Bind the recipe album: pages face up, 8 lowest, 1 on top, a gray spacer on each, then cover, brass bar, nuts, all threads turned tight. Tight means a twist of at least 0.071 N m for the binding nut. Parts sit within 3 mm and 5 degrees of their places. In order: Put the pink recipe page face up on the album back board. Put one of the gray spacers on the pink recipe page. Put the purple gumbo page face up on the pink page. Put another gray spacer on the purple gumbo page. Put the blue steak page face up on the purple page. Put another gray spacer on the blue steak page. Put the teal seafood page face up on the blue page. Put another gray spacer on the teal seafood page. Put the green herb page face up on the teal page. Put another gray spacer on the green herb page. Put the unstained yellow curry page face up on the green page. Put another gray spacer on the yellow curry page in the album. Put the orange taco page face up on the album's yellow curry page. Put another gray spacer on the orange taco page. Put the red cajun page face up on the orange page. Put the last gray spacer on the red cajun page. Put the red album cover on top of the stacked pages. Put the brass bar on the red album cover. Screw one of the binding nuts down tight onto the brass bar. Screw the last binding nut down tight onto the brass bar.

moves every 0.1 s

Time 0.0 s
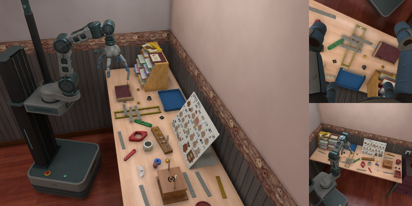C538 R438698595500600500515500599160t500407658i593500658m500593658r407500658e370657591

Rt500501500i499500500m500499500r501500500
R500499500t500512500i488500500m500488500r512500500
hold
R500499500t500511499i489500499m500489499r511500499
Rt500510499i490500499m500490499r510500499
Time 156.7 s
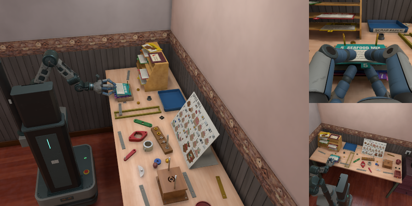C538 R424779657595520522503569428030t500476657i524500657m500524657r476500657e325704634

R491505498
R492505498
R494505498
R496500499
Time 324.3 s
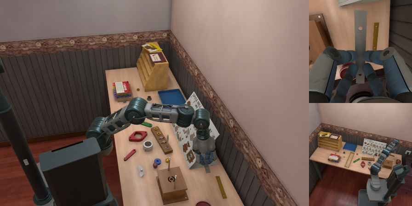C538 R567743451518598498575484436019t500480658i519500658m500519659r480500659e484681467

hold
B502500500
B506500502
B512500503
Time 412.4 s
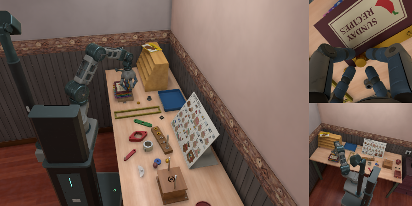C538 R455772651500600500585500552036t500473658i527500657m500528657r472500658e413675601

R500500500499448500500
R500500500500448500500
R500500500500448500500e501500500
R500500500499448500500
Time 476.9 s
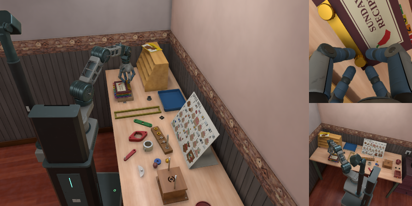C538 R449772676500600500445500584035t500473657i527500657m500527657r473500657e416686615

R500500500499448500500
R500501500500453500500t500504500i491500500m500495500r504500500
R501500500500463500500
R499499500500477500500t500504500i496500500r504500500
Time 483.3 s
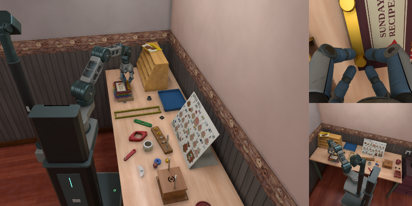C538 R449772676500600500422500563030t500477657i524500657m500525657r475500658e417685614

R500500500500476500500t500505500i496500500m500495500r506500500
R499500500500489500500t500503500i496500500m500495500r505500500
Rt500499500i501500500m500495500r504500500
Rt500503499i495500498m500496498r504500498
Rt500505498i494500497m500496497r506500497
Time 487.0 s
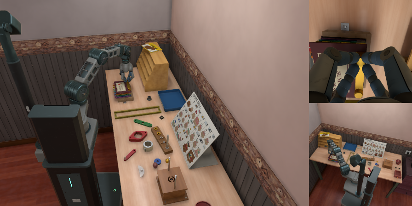C538 R449772676500600500585500447015t500484656i516500655m500518655r483500655e412690615

R501503499500526500500e497505500
R500503499500526500500m499498500r503500499
R500503499500526500500
R501503499500526500500
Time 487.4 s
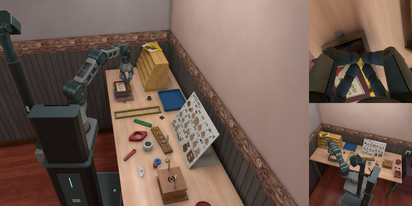C538 R449772676501600501559500419015t500484656i516500655m500518656r483500656e411691615

R501503499500526501500m499497499
R500503499500526501500m499498499
R500503499499526500500m499498499
R500503500499526500500m499498499
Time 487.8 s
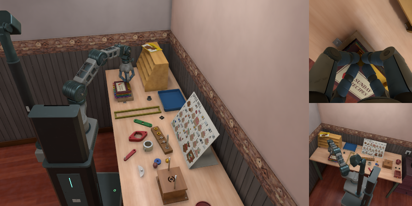C538 R449771676500600500525500403014t500484656i516500655m500518656r483500656e411692615

R500503500500526500500
R500503499500526500500i497501499m499498499r503501499
R500503499500524500500i497501499m499498499r503501498
R500503500500516501500i497501499m499498499r503501498
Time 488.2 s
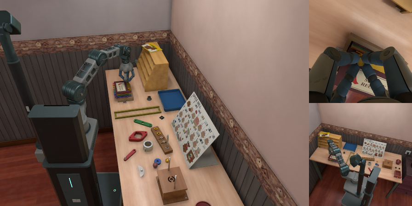C538 R449771676501600500488501401014t500484655i516500655m500518656r484500656e411692616

Ri497501499m499498500r503501499
Ri497501499m499498499r503501499
Ri497501499m499497499r502501500
Ri497501499m499497499r502501499
R500500500500500500500i497501499m499497499r503501499
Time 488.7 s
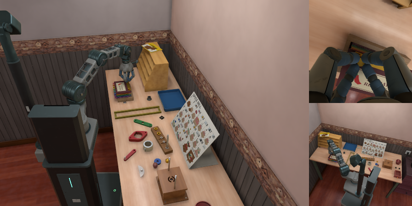C538 R449771676500600501482501402014t500485655i516500655m500518656r484500656e411692615

Ri498501499m499497499r503501499
Ri498501499m499497499r503501499
Ri498501499m499498499r502501499
R500500500500500500500i498501499m499498499r502501499
Ri498501499m499498499r502501499
Ri497501499m499497499r503501499
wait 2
Rt500497501i502500501m500502500r498500500
Rt500491502i509500503m500508502r491500502
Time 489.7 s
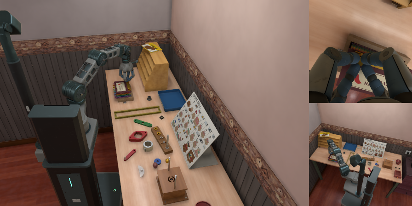C538 R449771676500600501482501402013t500484656i514500655m500517655r485500655e411692615

Rt500488502i514500503m500511502r487500502
Ri514500502m500510502r489500502
Ri508500501
Rt500498500
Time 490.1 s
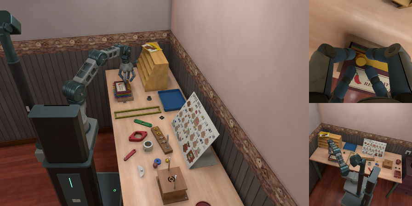C538 R449771676500600501482501402035t500473657i528500657m500527657r473500657e411692615

hold
R500500500500498500500
R500503500499490500500
R500505499499481500500
R500503499499469500500
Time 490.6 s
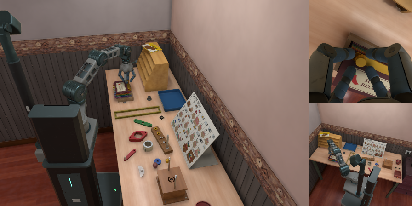C538 R449772676500600500496500400036t500473657i528500657m500528658r473500657e411692616

R500500500500460500500
R500500501500457500500
R500501500500456500500
R500500500500455500500
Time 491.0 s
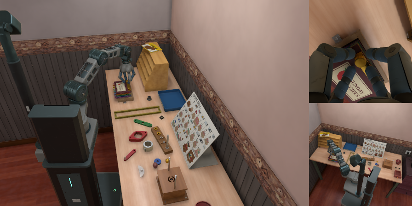C538 R449773676500600500554500416036t500473657i528500657m500528657r473500657e412691616

R500499499500457500500
R500500500500466500500
R500500500500476500500
R500500500500487500500
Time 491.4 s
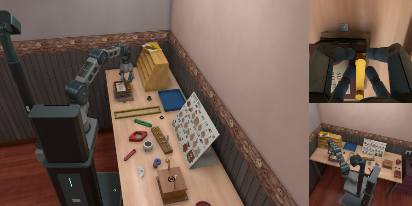C538 R449773676500600500588500453036t500473657i528500657m500528657r473500657e413690615

hold
hold
hold
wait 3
Rt500504500i495500500m500495500r505500500
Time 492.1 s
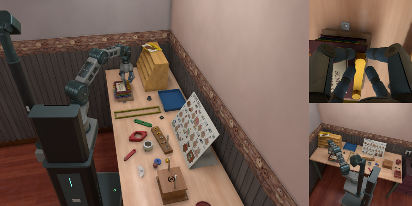C538 R449772676500600500590500456036t500473657i528500657m500528657r473500657e413689615

hold
Rt500504500i495500500m500495500
Rt500504500i495500500m500495500r505500500
Rt500504500i495500500m500495500r505500500
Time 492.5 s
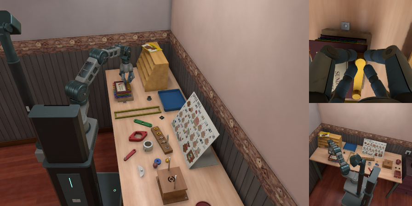C538 R449772676500600500590500456024t500478657i522500658m500522658r479500657e413689615

Rt500504500i495500500m500495500r505500500
Rt500505500i495500500m500498500r500500499
R500501500t500502500i500500499m500500499r499500499
Rt500503498i493500496m500492496r508500496
Rt500506496i488500494m500487494r514500494
Rm500486494r514500494
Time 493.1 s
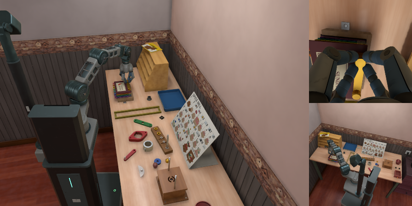C538 R449773676500600500590500456018t500481657i518500657m500519657r481500657e413689615

R500500500t500506497r512500495
R500500500500501500500
R500500500500508500500
R500500500500515500500e497505501
R500501500500512500500t500507497i487500494m500487494r514500494
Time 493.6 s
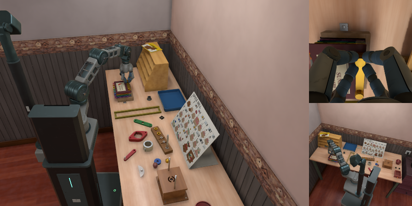C538 R449772676500600500584500447018t500481657i518500657m500518657r481500657e412690615

Rt500508496i485500493m500485493r515500493
Rt500509496i484500492m500483492r517500492
hold
hold
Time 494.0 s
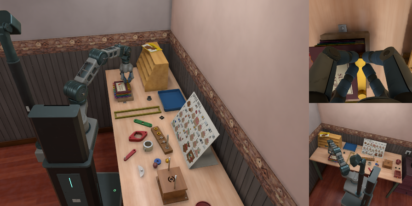C538 R449772676500600500582500443017t500482656i518500657m500518657r482500657e412691615

R500501500500503500500
R500501500500505500500
R500501500500504500500
hold
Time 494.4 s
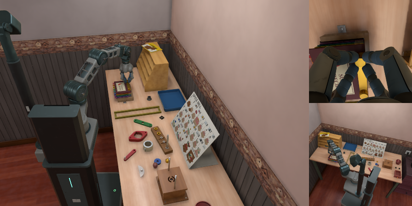C538 R449772676500600500580500439017t500482656i518500657m500518657r482500657e412691615

hold
R500501500500503500500
R500501500500505500500
R500501500500504500500
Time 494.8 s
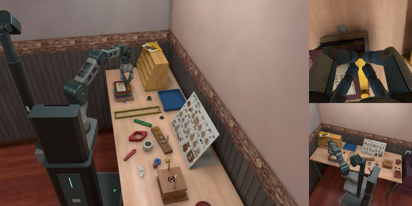C538 R449772676500600500577500436017t500482656i518500657m500518657r481500657e412691615

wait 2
Rt500507497i488500494m500488494r513500494
Rt500502499i496500498m500496498r504500498
Rt500499500i501500500m500501500r499500500
Rt500497500i503500500m500503500r497500500
Rt500495500i505500500m500505500r495500500
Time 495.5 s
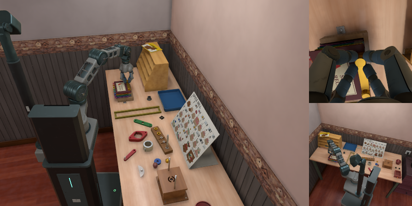C538 R449772676500600500576500435022t500479657i520500657m500521658r479500658e412691616

Rt500493501i507500500m500507500r493500500
Rr495500500
Rt500497500
R500499500t500495500i506500500m500507500r495500500
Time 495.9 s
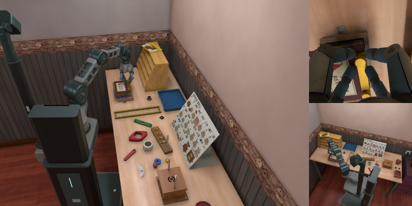C538 R449773676500600500576500435035t500473657i527500657m500527658r473500658e412691616

R500495500t500492500i508500500m500508500r492500500
R500489500
R500482500
R500477500
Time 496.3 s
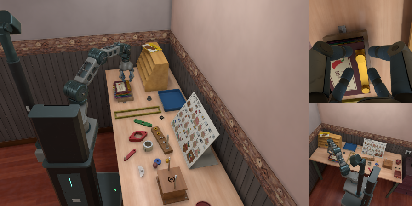C538 R449767676501600500576500435049t500466658i534500657m500534658r466500658e412689615

R500472500
R501468501
R500470500
R500474500
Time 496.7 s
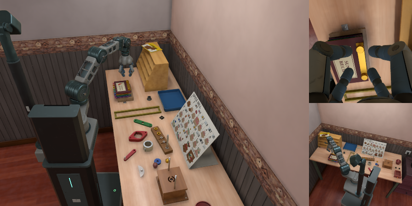C538 R449755676501600500576500435050t500465658i534500657m500534658r466500658e412686614

R500481500
R500487500
R500494500
hold
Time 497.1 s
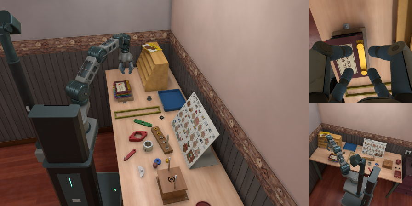C538 R449750676501600500576500435050t500465658i534500657m500534658r466500658e412685613

hold
hold
hold
hold
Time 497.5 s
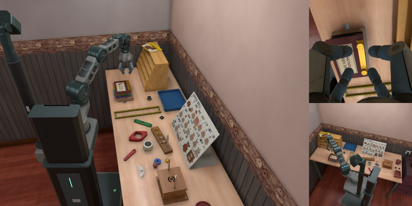C538 R449750676501600500576500435050t500465658i534500657m500534658r466500658e412685613

hold
hold
hold
hold
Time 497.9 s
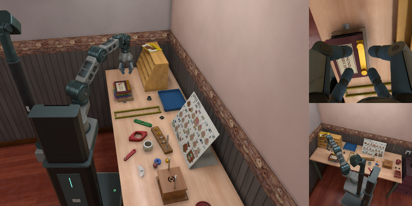C538 R449750676501600500576500435050t500465658i534500657m500534658r466500658e412685613

done
